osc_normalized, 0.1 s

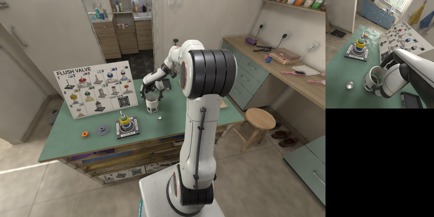R 573 -22 104, -12 8 -99, 42 91 2, 48, tips 21 20 176, 21 115 178, 9 64 89, -14 60 80, -31 59 72. Camera 15 127 647, 62 -24 -75, -37 -93 0

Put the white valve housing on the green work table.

[-0.001, -0.002, 0.004, 0.000, 0.000, 0.000, 0.27, 0.000, 0.000, 0.000, 0.000, 0.011, 0.000, 0.000, 0.000, 0.000, 0.000, 0.000, 0.000, 0.000, 0.000, 0.000]
